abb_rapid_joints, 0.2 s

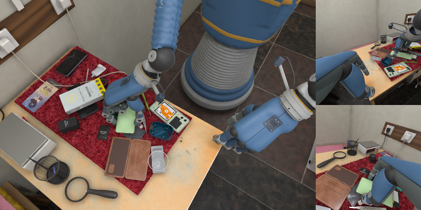R joints 113 -12 15 55 -60 -49 118, 938 -117 797, 22 14 -97, 51 -86 -1, 42, tips 26 28 198, 27 122 200, 11 71 120, -18 65 107. L joints 130 29 22 92 -12 -12 -9, 792 226 863, -7 -37 -93, -99 17 0, 33, tips 27 -34 198, 27 -116 200, 10 -70 120, -19 -65 107. Torso joints 131. Camera 1147 191 1561, -39 -27 -88, -55 83 -1
T_ROB_R: MoveAbsJ [112.7,-12.3,15.2,55.5,-59.8,-49.0,118.4], vmax, fine, tool0;
T_ROB_R: g_MoveTo 41.8;
T_ROB_R: Set_thumb [26.3,28.4,198.2];
T_ROB_R: Set_index [26.5,121.8,199.8];
T_ROB_R: Set_middle [11.1,70.5,119.7];
T_ROB_R: Set_ring [-18.3,64.9,106.6];
T_ROB_L: MoveAbsJ [129.8,29.3,21.6,91.8,-11.6,-12.3,-8.9], vmax, fine, tool0;
T_ROB_L: g_MoveTo 33.2;
T_ROB_L: Set_thumb [26.5,-33.7,197.9];
T_ROB_L: Set_index [27.1,-116.0,200.0];
T_ROB_L: Set_middle [10.4,-69.5,119.9];
T_ROB_L: Set_ring [-18.5,-64.6,106.7];
Set_torso [131.1];

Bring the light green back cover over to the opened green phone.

T_ROB_R: MoveAbsJ [113.0,-12.9,15.1,56.2,-61.7,-49.4,120.4], vmax, fine, tool0;
T_ROB_R: g_MoveTo 34.9;
T_ROB_R: Set_thumb [26.3,33.4,198.2];
T_ROB_R: Set_index [26.5,117.3,200.0];
T_ROB_R: Set_middle [11.0,70.5,119.8];
T_ROB_R: Set_ring [-18.3,64.9,106.7];
T_ROB_L: MoveAbsJ [129.9,29.3,21.6,91.8,-11.6,-12.2,-8.9], vmax, fine, tool0;
T_ROB_L: Set_thumb [26.6,-33.5,198.1];
T_ROB_L: Set_index [26.7,-115.6,199.8];
T_ROB_L: Set_middle [10.3,-69.7,120.1];
T_ROB_L: Set_ring [-18.5,-64.4,106.4];
